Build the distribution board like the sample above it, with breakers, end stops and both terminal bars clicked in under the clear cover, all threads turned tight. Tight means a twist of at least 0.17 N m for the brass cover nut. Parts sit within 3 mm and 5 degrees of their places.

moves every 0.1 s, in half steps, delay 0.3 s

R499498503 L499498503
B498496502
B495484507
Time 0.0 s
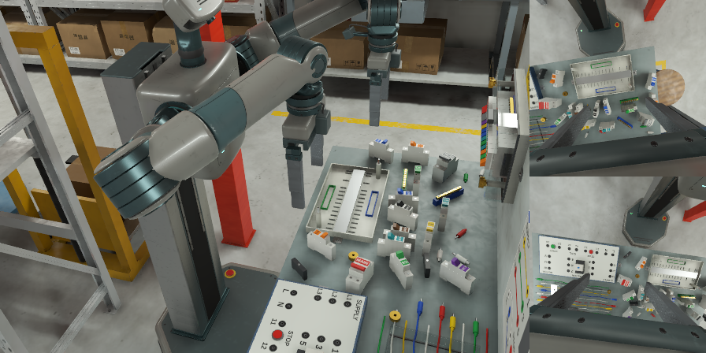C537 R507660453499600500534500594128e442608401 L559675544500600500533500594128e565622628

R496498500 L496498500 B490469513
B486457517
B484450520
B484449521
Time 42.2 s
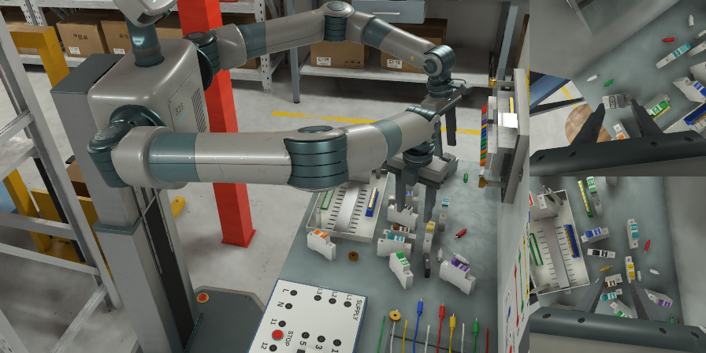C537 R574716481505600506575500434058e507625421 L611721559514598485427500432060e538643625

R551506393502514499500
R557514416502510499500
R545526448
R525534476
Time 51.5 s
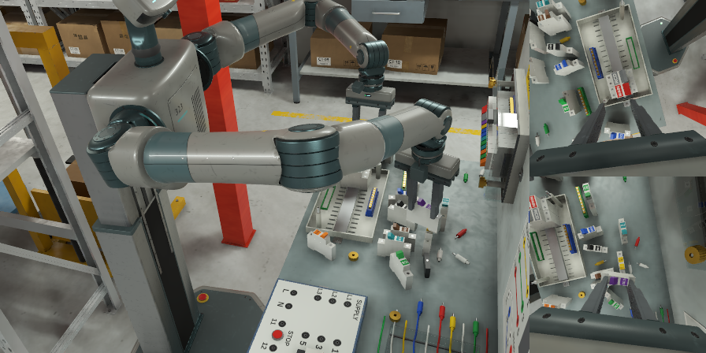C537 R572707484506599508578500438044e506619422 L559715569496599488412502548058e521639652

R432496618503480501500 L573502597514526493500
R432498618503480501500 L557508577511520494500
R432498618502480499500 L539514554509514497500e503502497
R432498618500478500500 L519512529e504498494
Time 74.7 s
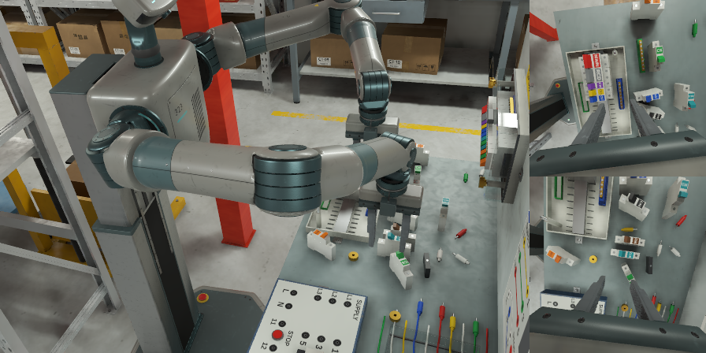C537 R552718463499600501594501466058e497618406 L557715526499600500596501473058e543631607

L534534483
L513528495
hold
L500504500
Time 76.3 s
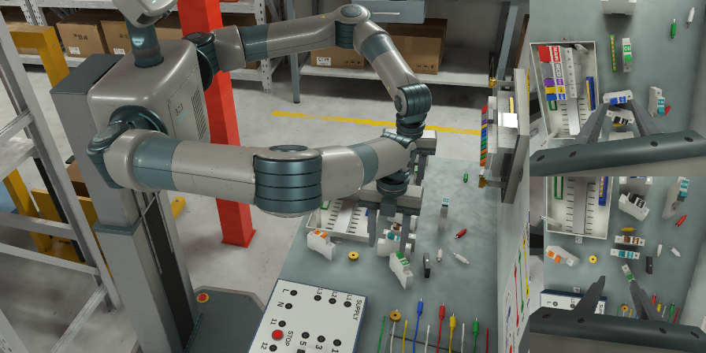C537 R552718463499600501594501466058e497618406 L573722519499600500598501479058e546637598

L499548503
L499534503
hold
hold
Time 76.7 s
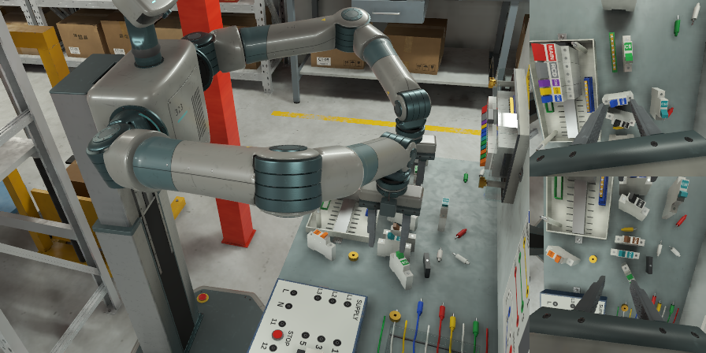C537 R552718463499600501594501466058e497618406 L573728519499600500598501479058e546641597

hold
L498498501499500498473
hold
hold
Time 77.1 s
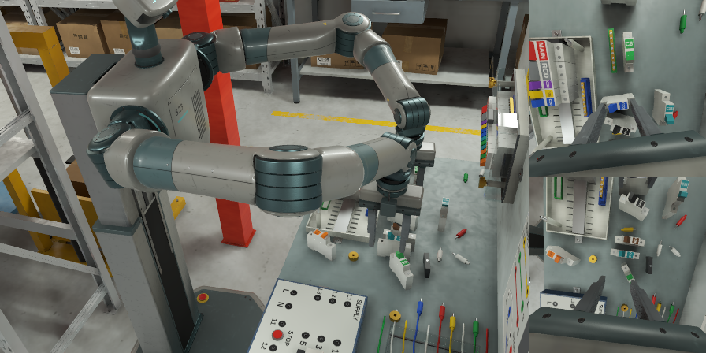C537 R552718463499600501594501466058e497618406 L573731519499600500598501479058e546642597

hold
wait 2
L497482499
L497460499
L494428500
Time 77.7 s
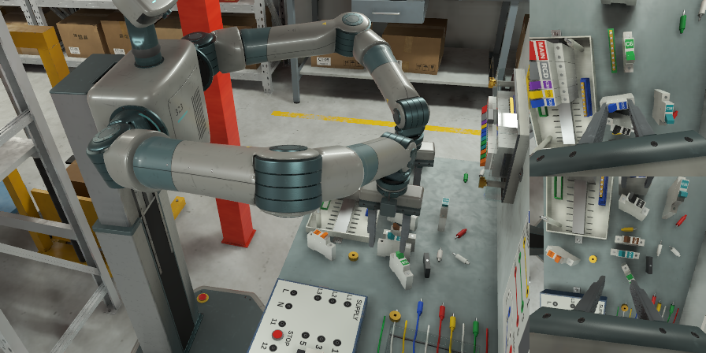C537 R552718463499600501594501466058e497618406 L573731519500600500598500479044e546642597

L484406504502502499500
L462396507501504502500
L439402513501506502500e491438522
L411426519501508502500e489450534
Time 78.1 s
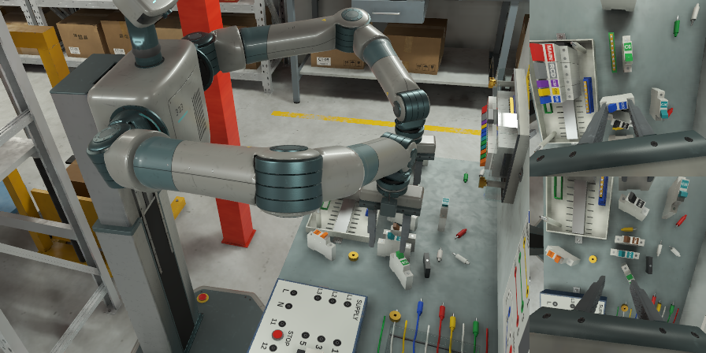C537 R552718463499600501594501466058e497618406 L573722519500600500598500479044e545637599

L394452523500510500500
L380476528501512502500
L379494529501512502500
L385516528501512502500
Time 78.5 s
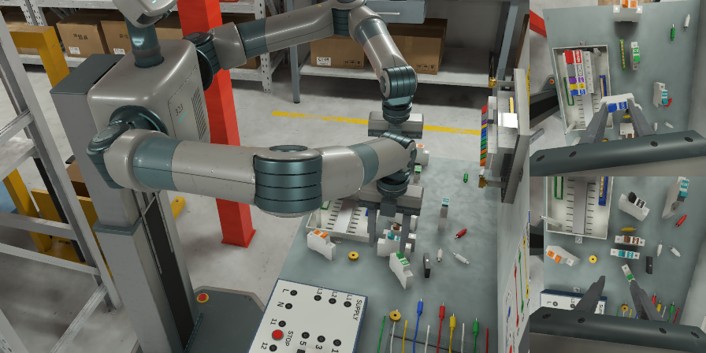C537 R552718463499600501594501466058e497618406 L560708522500600500597499475044e543627604

L401540527501510502500
L432562522
L461574516e504544505
L483570512e503540503
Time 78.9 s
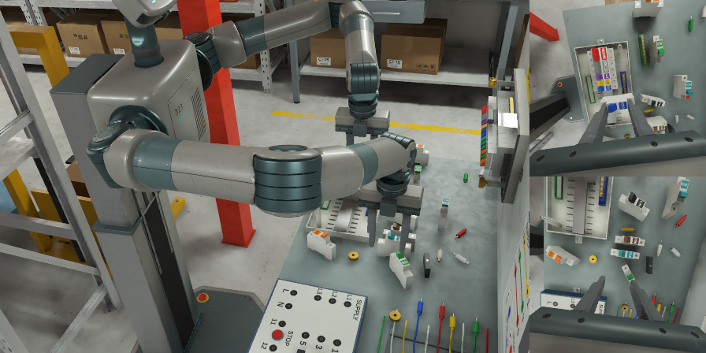C537 R552718463499600501594501466058e497618406 L541710526501600500595499468044e542628610

L494554508
L498532505
hold
hold
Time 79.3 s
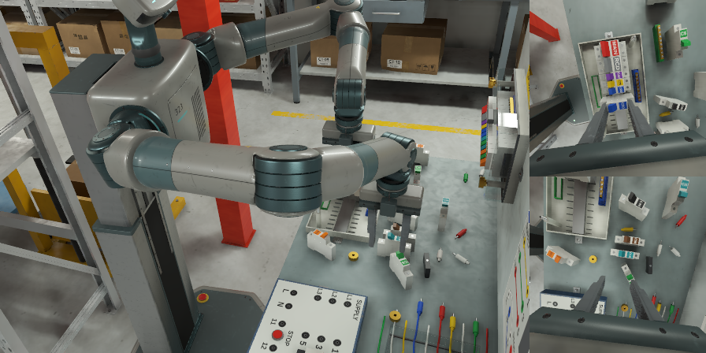C537 R552719463499600501594501466058e497619406 L537722529499600500595501467044e543634611

hold
hold
L501512504
L505524509
L503532509
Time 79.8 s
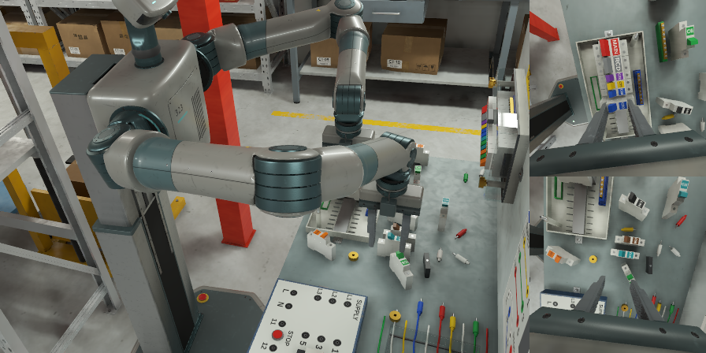C537 R552718463499600501594501466058e497618406 L537724529500600500595500467044e543635611

L502530506
L499528503
L498528501501500497500
L497526499
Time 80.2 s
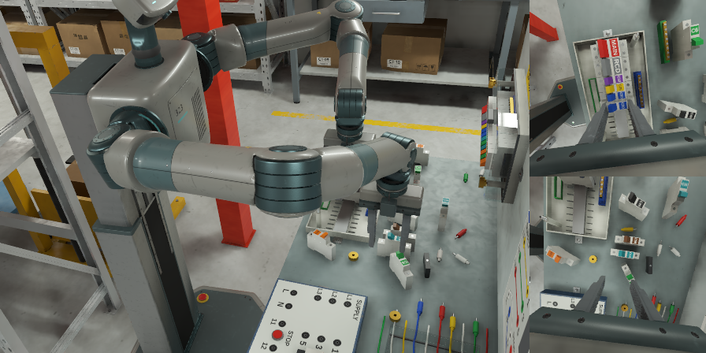C537 R552718463499600501594501466058e497619406 L538728530499600500595501467044e543638612

L498530501
L498532501
L498530501
L498520501
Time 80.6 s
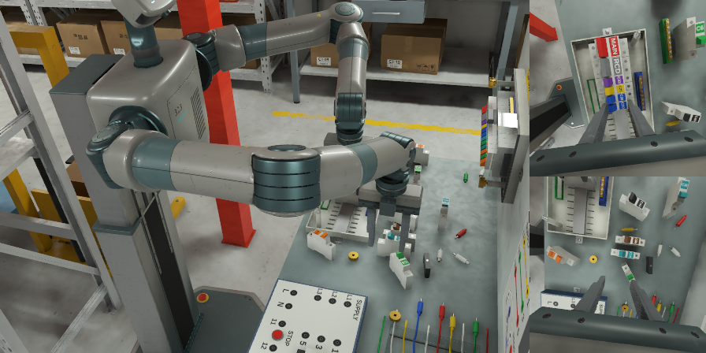C537 R551718463500600501594501466058e497618406 L538730530500600500595500467044e543640611

L498508501
L498502501
L498498501e501492502
L498496501
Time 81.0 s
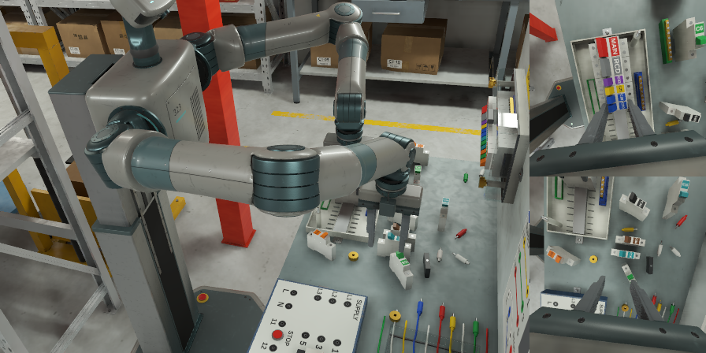C537 R551719463499600501594501466058e497619406 L538730530500600501595500467044e543640611

hold
hold
hold
hold
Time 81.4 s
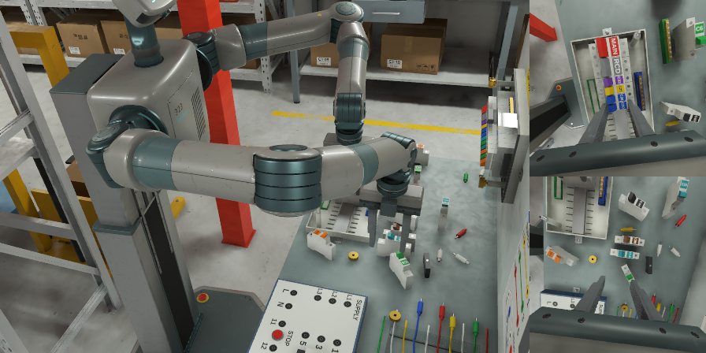C537 R552718463499600501594501466058e497618406 L538730530500600500595500467044e543639611

hold
R505502513 L498496501500500500514
R512506528
R524512549
R531514563 L498496501
R531516563 L498482501
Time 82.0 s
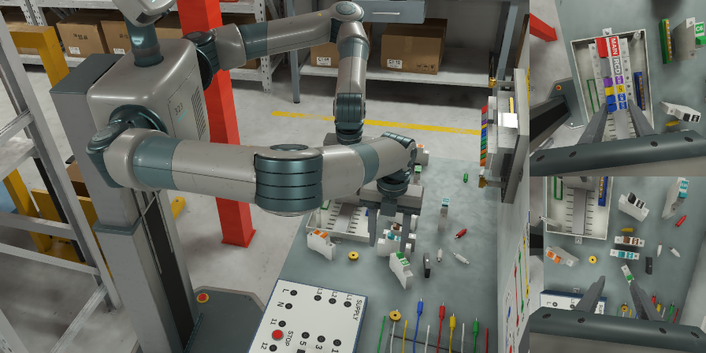C537 R552719465499600501594501466058e498619407 L538730530500600500595500467058e543639612

R525512553 L498462501500502500500
R513506531 L505434502500508500500
L516416509500518500500
L549430523500542500500
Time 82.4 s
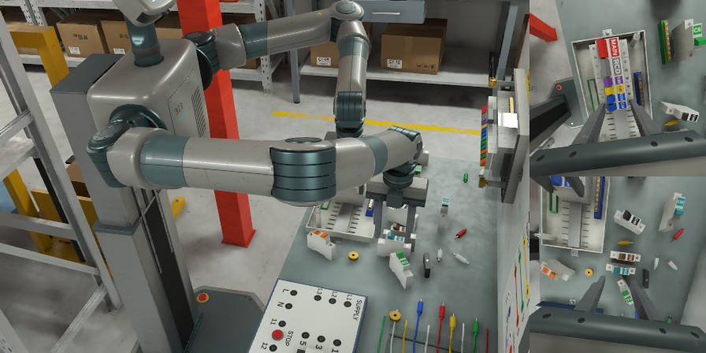C537 R558722475499600501594501466058e504622416 L538727530500600500594500467058e543637612

L579458537500568500500
L604482548500584500500
R500500500 L613494553500592500500e488502532
Re503498508 L616498556500596500500
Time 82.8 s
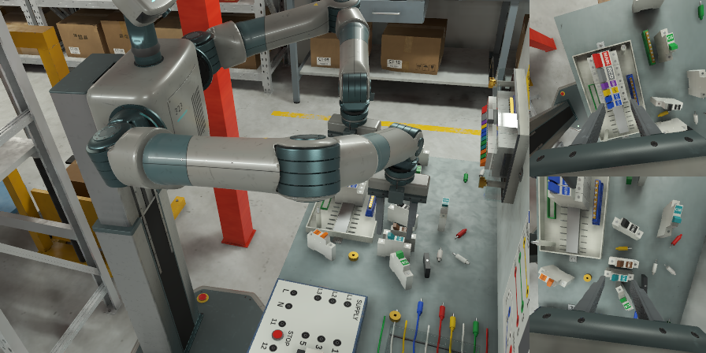C537 R558722477500600501594501466058e505622418 L545716533500600500586500448058e541631617

L613498555500598500500
L613498555501598497500
L612498553501596497500
L610500552499594498500
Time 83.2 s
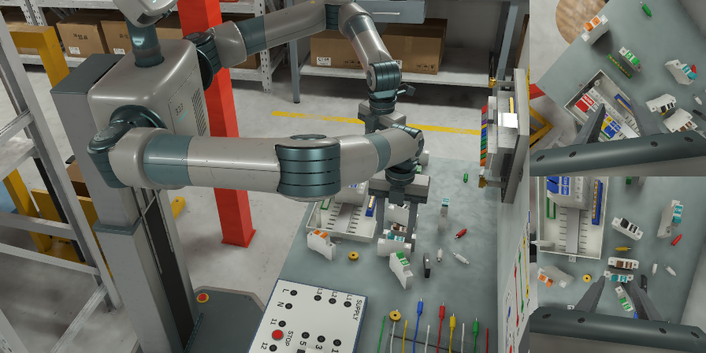C537 R559722477499600501594501466058e505621418 L565715543499600500546500411058e539632622

L602502548499588498500
L580510539499570498500
L554514525501548497500
L528512513501526497500
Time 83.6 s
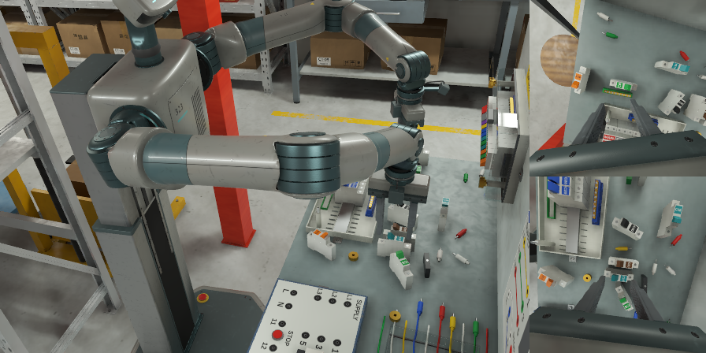C537 R559722477500600501594501466058e505621418 L584716552499600500493500400058e539635623

L512504504501512497500
L502500499
hold
hold
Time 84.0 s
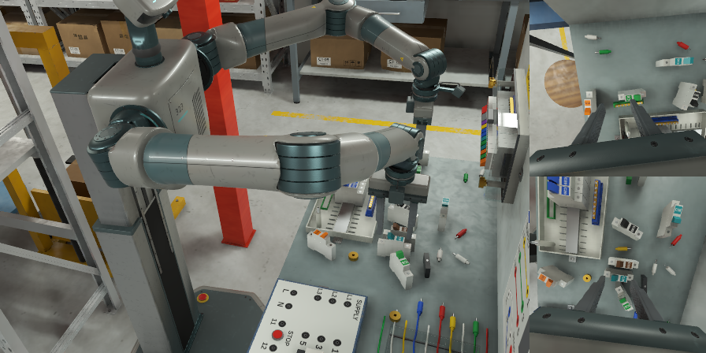C537 R559722477499600501594501466058e505621418 L591718555499600500472500404058e539637622

hold
hold
hold
L497498497
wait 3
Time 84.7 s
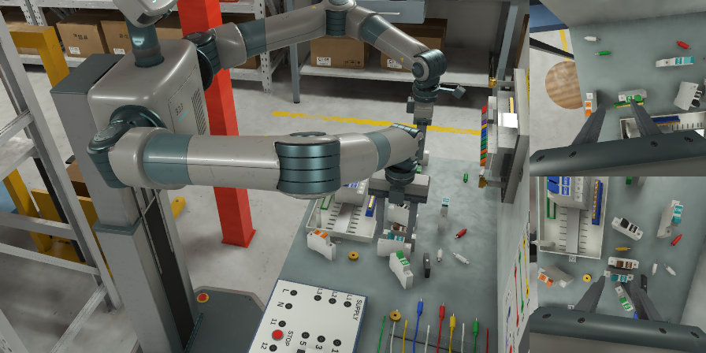C537 R559722477499600501594501466058e505621418 L591718555500600500472500404058e539637622

R497516499
R499532498
R499546496
R499548496
R497534499
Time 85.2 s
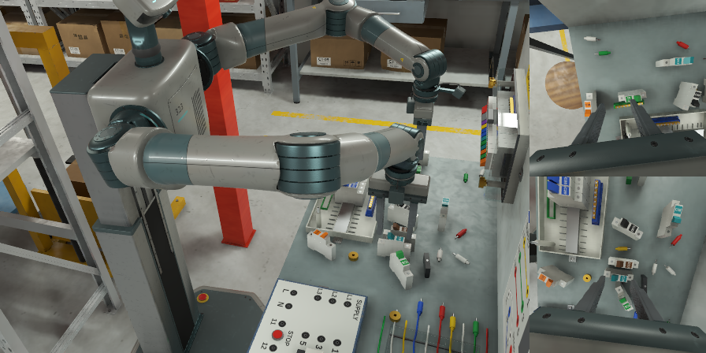C537 R559723477499600501594501466058e506623419 L591718555500600500472500404058e539637622

hold
hold
R497500499
R497498499500502500473
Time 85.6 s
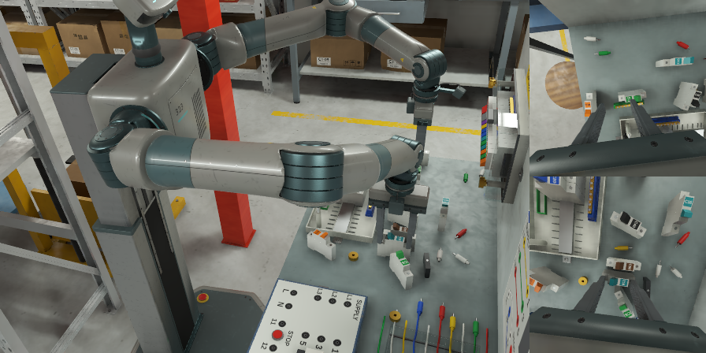C537 R559731476499600501594501466058e507627419 L591718555500600500472500404058e539637622

hold
R497498499
hold
hold
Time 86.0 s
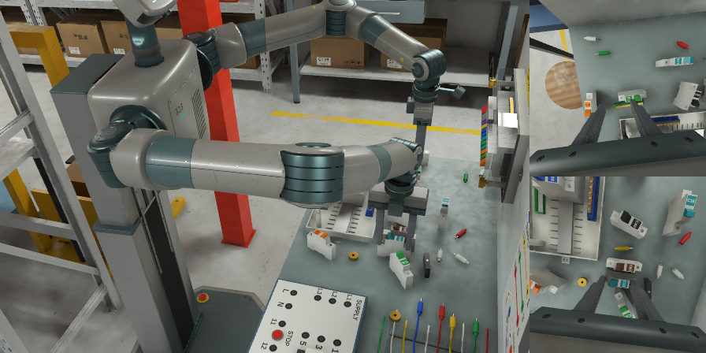C537 R559731477499600501594501465044e507627419 L591718555500600500472500404058e539637622

hold
R497478499
R497456499
R499420498
R494396502 L496496499
R487388517
